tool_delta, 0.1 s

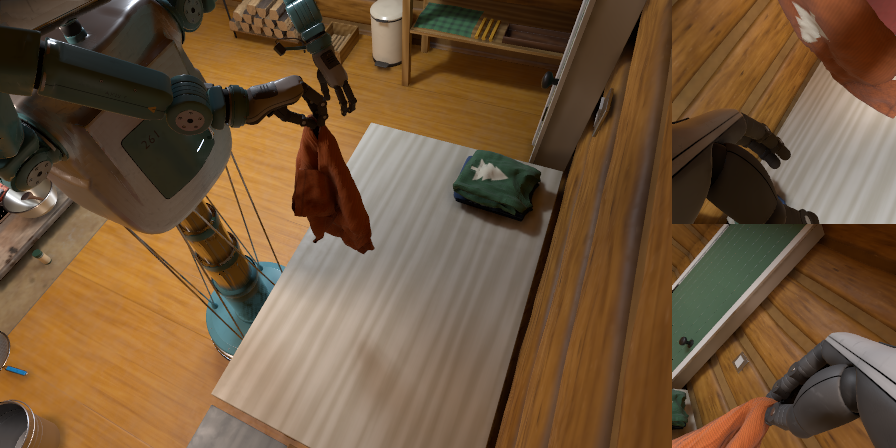R -101 552 591, 48 86 15, 82 -50 26, 0, tips 15 38 125, 22 51 126, 6 52 126. L -88 780 887, 0 100 0, -62 0 78, 60, tips 15 -9 124, 21 -84 125, 4 -85 125. Base. Camera 1223, -9 83 55, 99 11 0

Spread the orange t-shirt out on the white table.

R502502501500500500500t504537481i496476487m499488493 L498501500500500500499t500500500i500500500m500500500 B500480499
